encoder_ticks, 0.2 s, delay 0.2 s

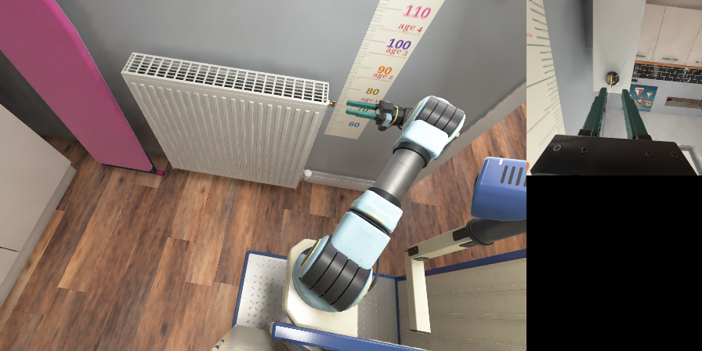R joints 118 71 -1 67 70 109 -142, 90 -716 819, 100 -1 1, 1 100 -1, 28. Torso joints 546. Camera 317 -35 1532, 4 -45 -89, -99 -17 4
3387,2861,2036,2808,2845,3289,432,28,546

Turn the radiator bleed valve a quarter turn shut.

3358,2858,2026,2821,2861,3272,427,16,547
